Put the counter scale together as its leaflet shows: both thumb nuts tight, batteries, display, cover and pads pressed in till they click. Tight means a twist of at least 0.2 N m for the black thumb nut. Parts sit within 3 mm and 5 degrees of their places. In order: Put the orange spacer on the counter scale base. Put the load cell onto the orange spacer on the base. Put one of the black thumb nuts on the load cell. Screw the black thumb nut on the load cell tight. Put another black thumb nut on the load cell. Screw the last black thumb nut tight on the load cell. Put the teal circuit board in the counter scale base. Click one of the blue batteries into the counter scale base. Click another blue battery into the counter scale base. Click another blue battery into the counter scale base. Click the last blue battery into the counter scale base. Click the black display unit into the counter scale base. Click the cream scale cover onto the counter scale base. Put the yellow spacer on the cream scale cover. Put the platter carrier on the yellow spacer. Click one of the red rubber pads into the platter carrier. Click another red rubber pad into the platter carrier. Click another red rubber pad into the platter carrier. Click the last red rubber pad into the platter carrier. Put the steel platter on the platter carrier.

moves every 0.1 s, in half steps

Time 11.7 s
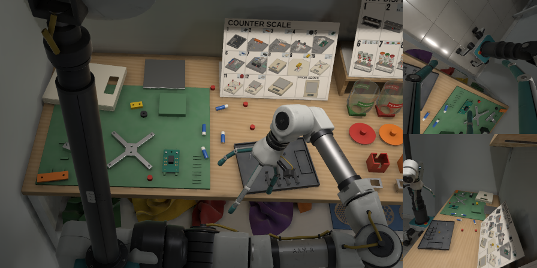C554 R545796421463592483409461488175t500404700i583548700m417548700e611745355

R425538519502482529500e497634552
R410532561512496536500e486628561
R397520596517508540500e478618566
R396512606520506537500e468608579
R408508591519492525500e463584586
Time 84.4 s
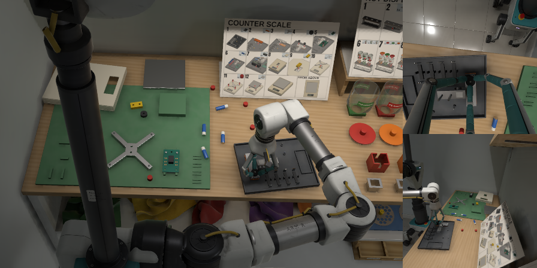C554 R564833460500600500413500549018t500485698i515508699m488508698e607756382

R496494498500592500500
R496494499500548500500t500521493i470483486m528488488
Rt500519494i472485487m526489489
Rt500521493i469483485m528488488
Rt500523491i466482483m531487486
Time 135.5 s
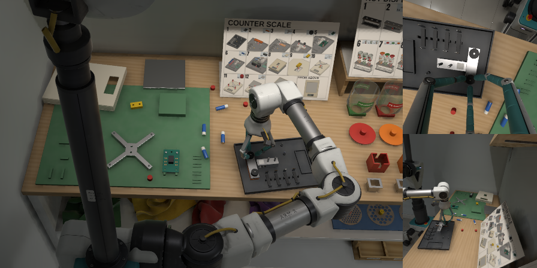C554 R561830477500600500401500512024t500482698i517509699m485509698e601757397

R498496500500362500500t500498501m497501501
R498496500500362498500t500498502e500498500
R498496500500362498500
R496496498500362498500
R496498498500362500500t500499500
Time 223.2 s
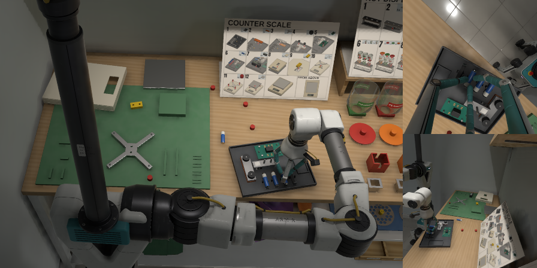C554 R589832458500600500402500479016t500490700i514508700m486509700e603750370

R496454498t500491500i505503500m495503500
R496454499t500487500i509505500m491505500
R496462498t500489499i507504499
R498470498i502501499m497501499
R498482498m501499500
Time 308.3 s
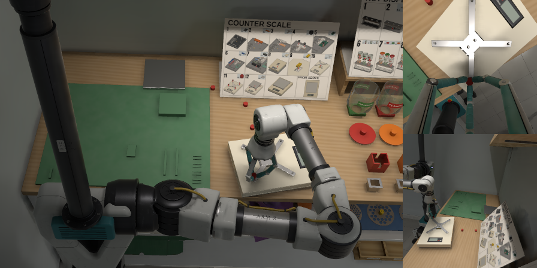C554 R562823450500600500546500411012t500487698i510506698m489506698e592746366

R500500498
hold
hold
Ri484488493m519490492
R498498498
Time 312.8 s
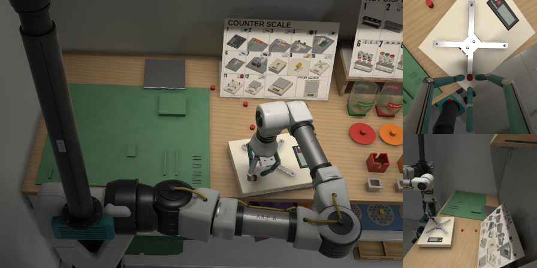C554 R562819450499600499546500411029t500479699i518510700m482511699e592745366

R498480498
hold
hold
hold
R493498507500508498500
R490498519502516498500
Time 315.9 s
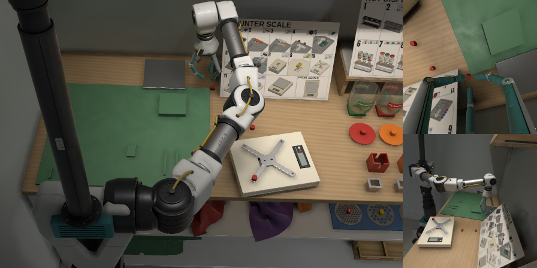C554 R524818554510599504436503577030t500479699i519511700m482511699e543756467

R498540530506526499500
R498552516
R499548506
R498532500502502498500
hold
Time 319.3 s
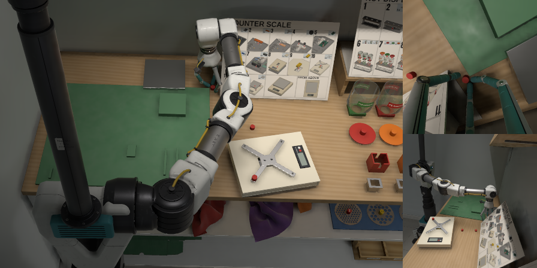C554 R527840562511599506449501586021t500467699i508505700m492505699e537764469

hold
hold
Rt500505500i496498500m503498500
hold
Rt500505500i495497500m504498500
Rt500504500m504498500
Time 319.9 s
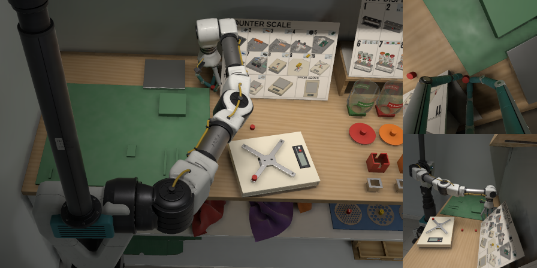C554 R528840562511599506449501586013t500473699i505502700m494503700e538764469

Rt500504500
Rt500505500
Rt500503499i493497497m506497497
Rt500509497i485492493m514492493
Rt500515495i478488489m521488489
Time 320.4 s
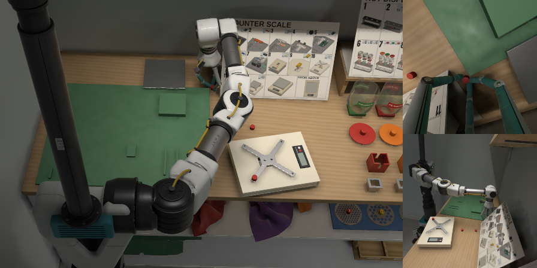C554 R528840562511599506449501586009t500476699i504501700m496502699e538764469

Rt500515495i477488488m522488489
R499492496
R497484496t500514496i478488489
R497474496
R495466495
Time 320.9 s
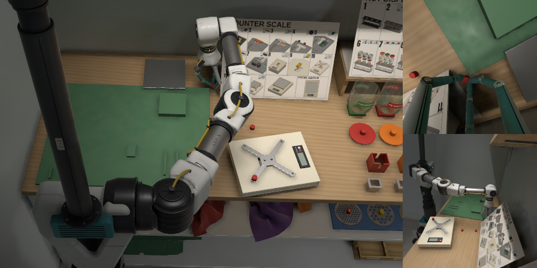C554 R527837561511599506449501586008t500477698i503501700m496502699e538764469

R497468496
R497478496
hold
hold
hold
R497494477
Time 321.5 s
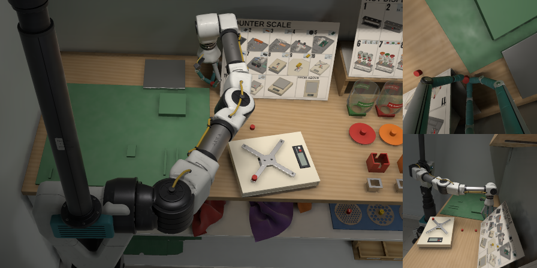C554 R527834561511599506449501586008t500477698i503501700m496502699e538762469

R495492457
R500494436
R505494426
R518498426
R527500429
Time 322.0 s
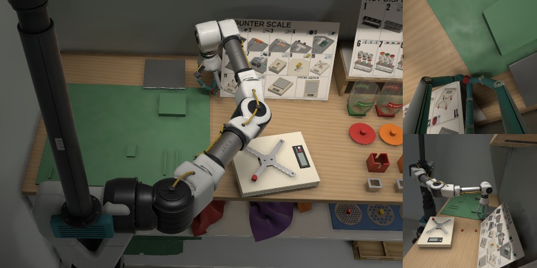C554 R528834549511599506449500586008t500477698i503501700m496502699e552764461

R539504434
R542506439
R535512450
R525516465
R513522479
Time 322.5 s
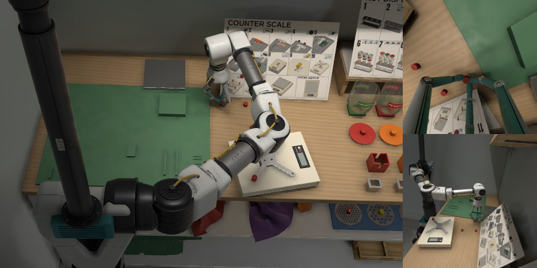C554 R536836538511599506449500586008t500477698i503501700m496502699e563766451

R505524491498500500500
hold
hold
R496500498
hold
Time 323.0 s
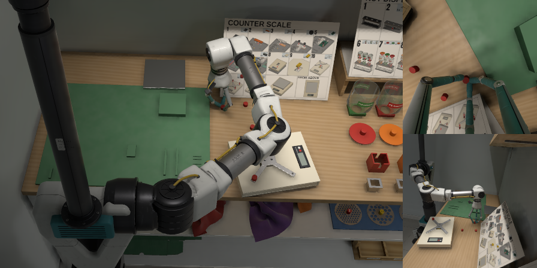C554 R537839537511599505449501586008t500477698i503501700m496502699e564767450

hold
hold
hold
R498496500
hold
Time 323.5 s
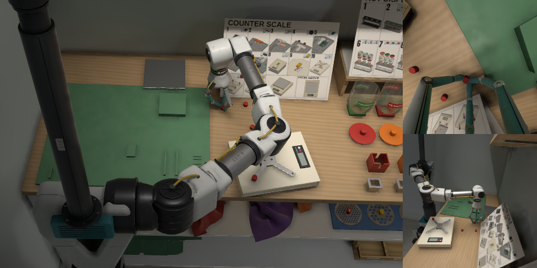C554 R537840536511599505449501586008t500477698i503501700m496502699e564767450

hold
hold
Rt500493500i504503499m496503499
R498498498
Rt500493500
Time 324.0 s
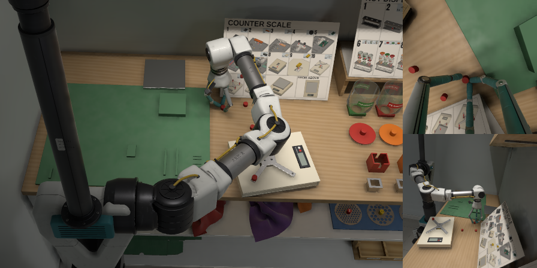C554 R537840537511599505449501586017t500471698i507504698m493504698e564767450

Rt500494500i505504500m494504500
Rt500497501i506503500m494504501
Ri506504500m493504501
Ri507504501m493504501
Ri507504501
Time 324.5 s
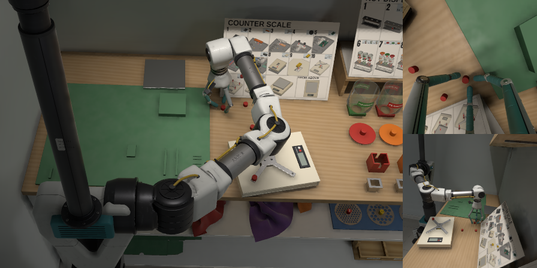C554 R537840537511599505449501586034t500467699i515509699m483510699e564767450

Rm497502500
Ri506503501
Ri507504501
Ri508504501
Ri508504502
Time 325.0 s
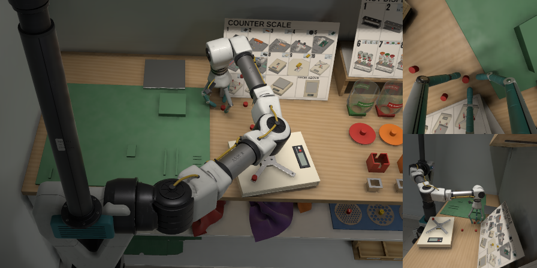C554 R537839537511599505449501586040t500467699i521512699m481511699e564767450

R498496498i506502502
R498484498i503501502
R498470498500496500500i500499502
R500466498498488502500i495498501
R502470496496480503500i495498499
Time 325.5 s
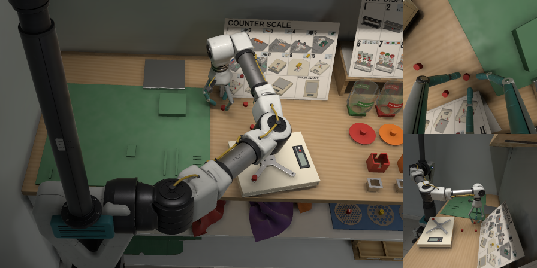C554 R537836537511599505447501585040t500467699i522512701m481511699e564766450

R505478493493468507500i497499498
R505480493493458509500
R507482491493454511500
R505482493493456509500
R505486495495464507500
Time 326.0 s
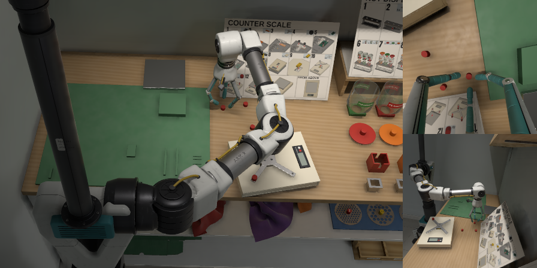C554 R538832535502600501423501564038t500467699i519511700m481511699e565765449

R503488494495474505500
R503492494498486504500
hold
R498496498
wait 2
R498510498500496500500t500504500
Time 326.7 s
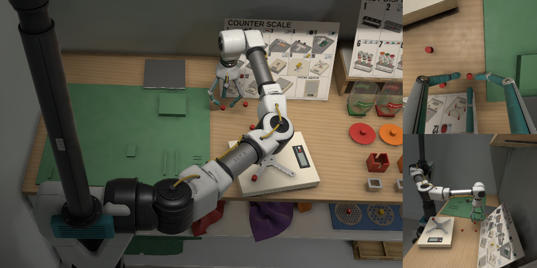C554 R539831535500600500418500557038t500467699i519511700m481511699e565764449

R498524498500494500500t500510500
R499536496500494500500t500506501i499500500
R499538496500496500500t500506498i488493496m512493496
R498530498t500501500i499500500m501500500
R500522498t500503500i498499500m502499500
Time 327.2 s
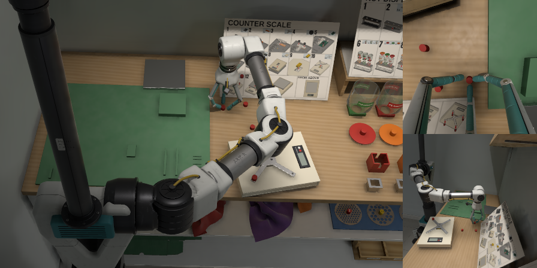C554 R539838535500600500416500554022t500477698i512507698m488507697e565767449

R498512498t500512498i490494497m510494497
Rt500502501i504502501m496502501
Rm493504502
Rt500495501i510505502m490505502
Rt500498500i503502501m497502501
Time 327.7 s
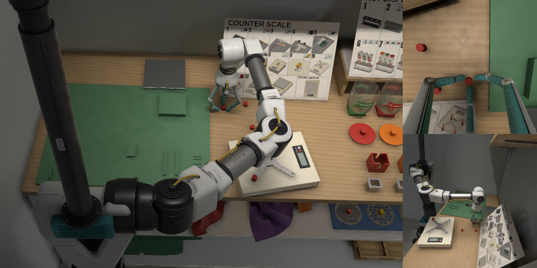C554 R539840535500600500416500554027t500480700i517510699m483510699e565768449

Rt500504500i497498500m503498500
Rt500510500i492495500m509495500
Rt500503499i496497499m504498499
Rt500509497i488493496m512493496
Rt500515495i480489492m519489492
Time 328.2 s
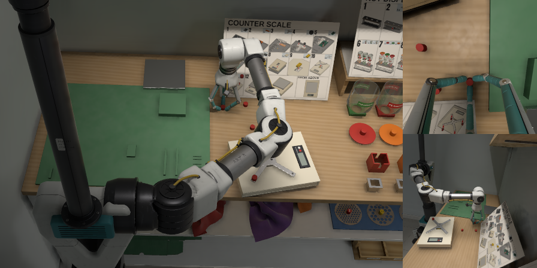C554 R539840535500600500416500554015t500486698i512506699m488507698e565768449

Rt500516495i479489492m520488492
R498496498m520489492
R498490498i481489492
R498484498
R498472498
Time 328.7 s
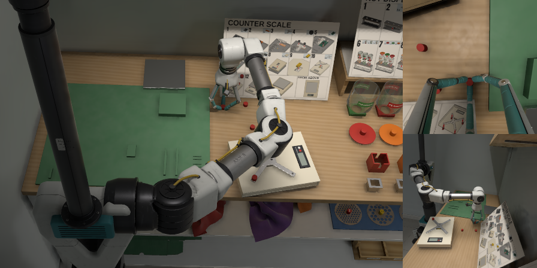C554 R539839535500600500416500554012t500488698i511506699m489506698e565768449

R498464498
R498458498
R498460498
R498472498
hold
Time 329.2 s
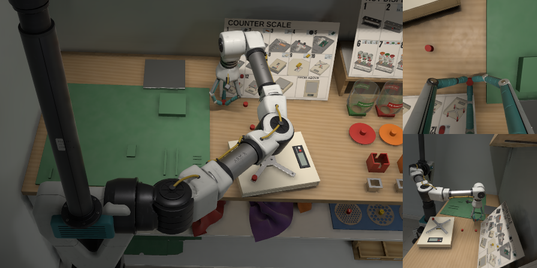C554 R539832535500600500416500554012t500488698i511506699m489506698e565765449

hold
R498496498
hold
R498492498
R498476498
R499456496500498500500
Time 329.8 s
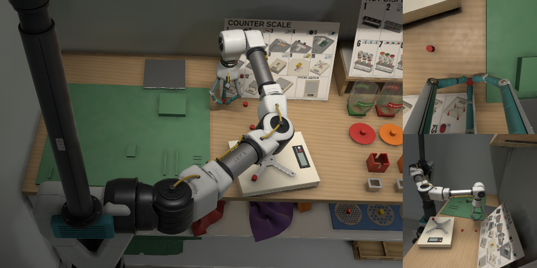C554 R539831535500600500416500554012t500488698i511506699m489506698e565764449

R499440490500494500500
R503438480500488500500
R509450461500480498500
R515466443500470498500
R522482424500458500500
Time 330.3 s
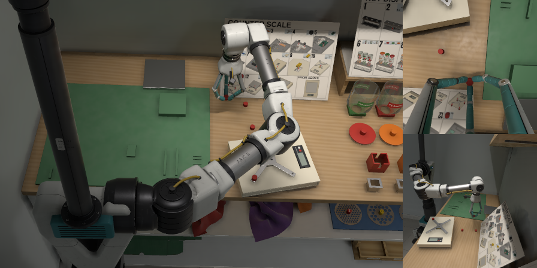C554 R540821531500600500411500546012t500488698i511506699m489506698e569760445

R526492409500448500500
R532496391498440500500
R536496380498432500500
R536496376498430500500
R534498377498430502500
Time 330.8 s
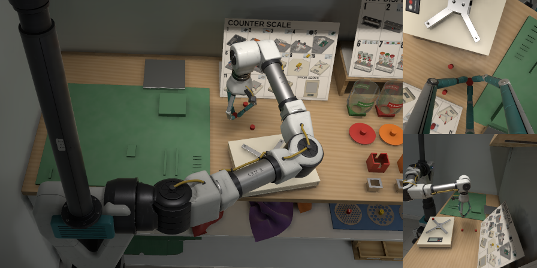C554 R548819507501600501400501500012t500488698i511506699m489507698e583759425

R531498387498436502500i480490492
R527498401496444499500
R523500418498454500500
R517506434498464500500
R512516453498474500500
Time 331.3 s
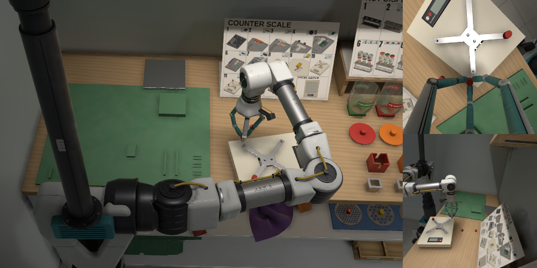C554 R554820486501600500408501460012t500488698i511506699m489507698e591755405

R508524471498484500500
R502520486
hold
hold
hold
R500502500
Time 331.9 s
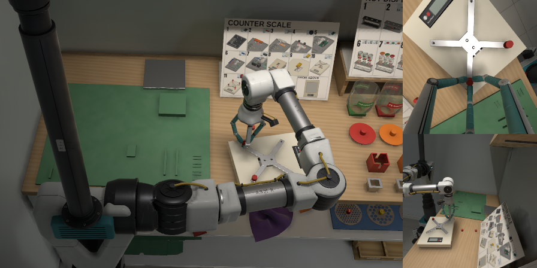C554 R555824482501600499411501454012t500488698i511506699m489507698e591755402

R500506500
R500512498
R498514498
R498516498
R498514498
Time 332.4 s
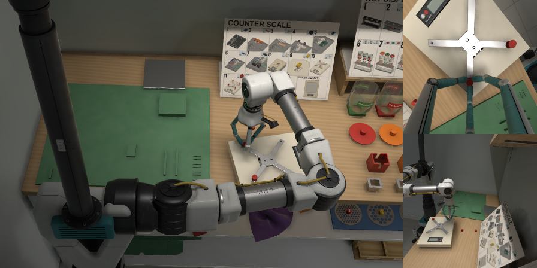C554 R556826482501600499411500454012t500488698i511506699m489507698e591755402

R498510500
hold
hold
hold
hold
R498504498t500513496m521489492
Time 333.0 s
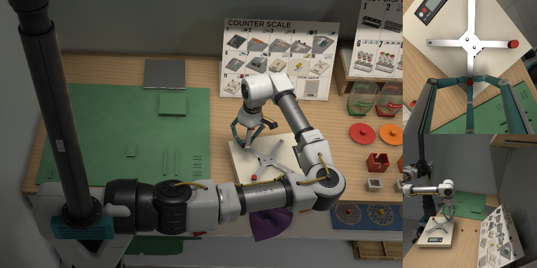C554 R556828483501600499411501454012t500488698i511506698m489507699e591755402

R498508498
hold
hold
R498498498
R498492498
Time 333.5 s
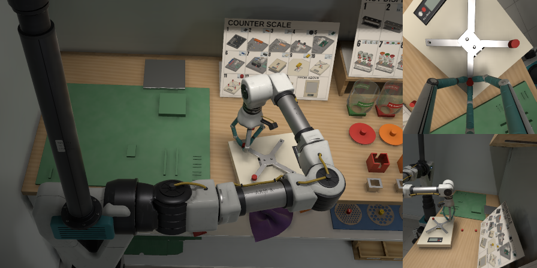C554 R556828483501600499411501454012t500488698i511507699m489507699e591755402

R498486498
R498484498i479489491m521490491
R498488498
R498496498
hold
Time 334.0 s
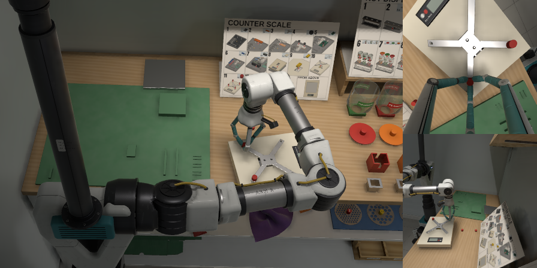C554 R556826483501600499411500454012t500488698i511507699m489507699e591755401

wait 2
Rt500509497i484491493m516491493
Rt500503499i494497498m505497498
Rt500499500i501500500m499500500
Rt500499500i501501500m499501500
Rt500498500i501501500m499501500
Rt500498500i502501500m499501500
Rt500495500i505503500m495503500
Rt500495501m495502500
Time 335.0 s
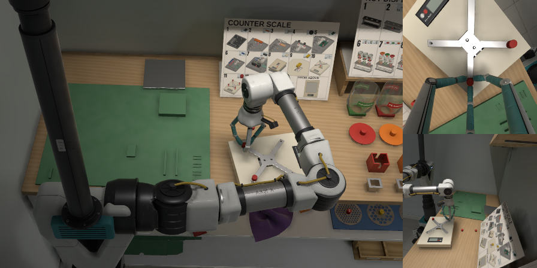C554 R556827482501600499411500454021t500483698i515509699m485509699e591755401

Rt500496501
Rt500498501
Ri501500500
R498488498t500499500
R498478498
R498464500
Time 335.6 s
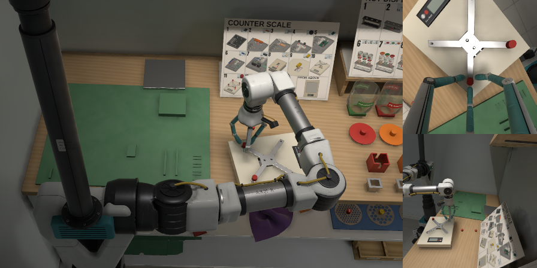C554 R556825482501600499411500454029t500479699i519510699m482511699e591755401

R496454498
R496452498
R496458498
R498472498
hold
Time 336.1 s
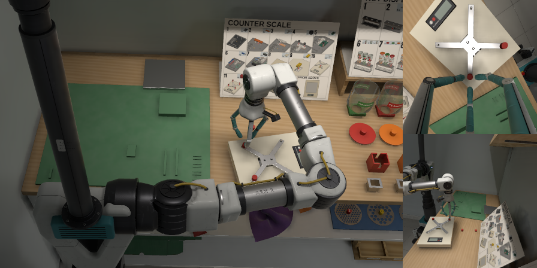C554 R556817482501600500411501454029t500479699i519510699m482511699e591754402

R498494498
hold
hold
R499498520
R502498545e491506539
R504500577e484510564
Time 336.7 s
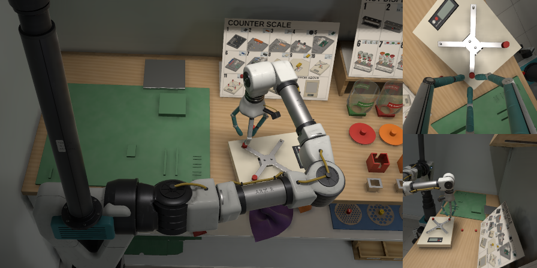C554 R556817486501600499411500454029t500479699i519510699m482511699e591755405

R507500602
R510498626502500500500
R512498645
R511500655
R511500653
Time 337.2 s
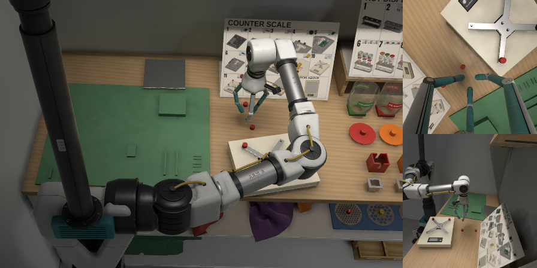C554 R558817513500600499411499454029t500479699i519510699m482511699e581758428

R509504638
R507510618
R507532588504498499500
R505550559
R504560533
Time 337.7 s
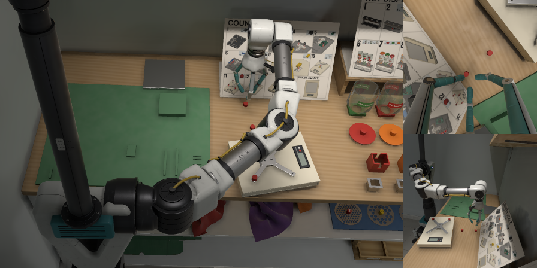C554 R560822538499600499412499453029t500479699i519510699m482511699e566759449

R500554514502500498500
R499534504
hold
hold
hold
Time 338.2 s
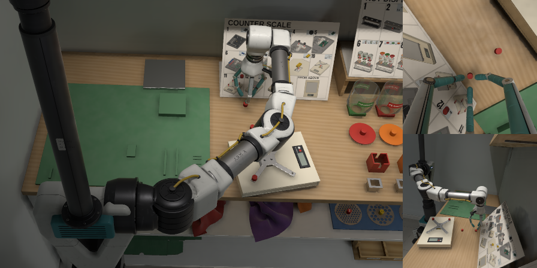C554 R560830540500600500412500453029t500479699i519510699m482511699e565762450

R499512496
R499526494
R499540494
R499542496
R499536496
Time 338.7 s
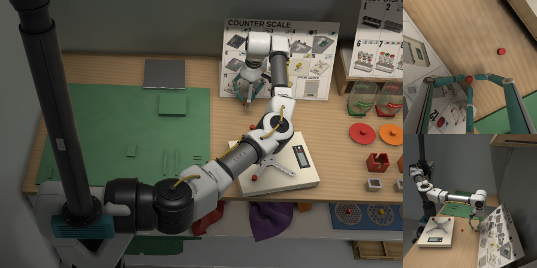C554 R560837540500600500412500453029t500479699i519510699m482511699e565764449

R498524498
R496512498
hold
hold
hold
Rt500502500i498499500m502499500
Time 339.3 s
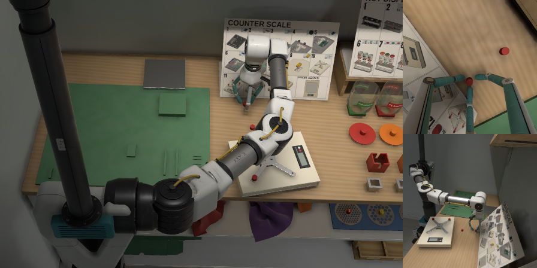C554 R560840540500600500412500453029t500479699i519510699m482511699e565766449

Rt500508500i493496500m507496500
Rt500501500i498499500m502499500
Rt500507498i491495497m509495497
Rt500504500i497498500m503498500
Rt500503501i497499501
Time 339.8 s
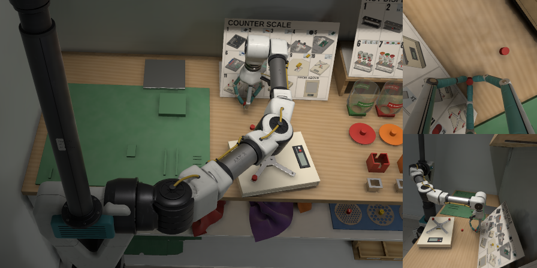C554 R560840540500600500412500453015t500486699i512507699m488507699e565766449

Rt500502499i496498499m504497499
Rt500508496i488493494m512493494
Rt500514494i481489491m519489491
hold
hold
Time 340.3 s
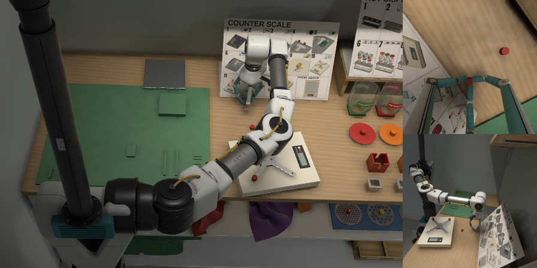C554 R560840540500600500412500453012t500486698i510506698m490506698e565766449

R498490498
R498482498
R498472498
R499464496
R499460496
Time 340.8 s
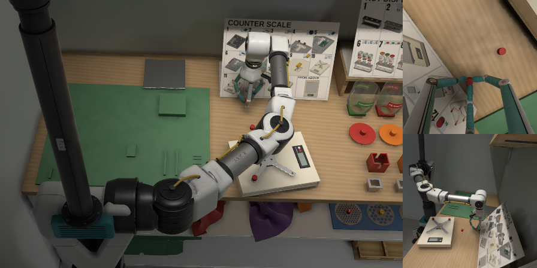C554 R560836540500600500412500453012t500486698i510506698m490506698e565765449

R498460498
R498470498
hold
hold
hold
R498476498
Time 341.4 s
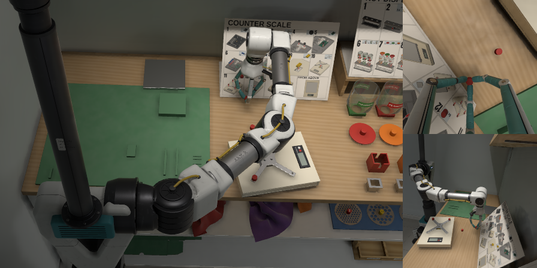C554 R560831540500600500412500453012t500486698i510506698m490506698e565762449

R499454496500502498500
R501436490500506498500
R504436482500512500500i483489492m517489492
R512450469500522500500
R520466456500534500500
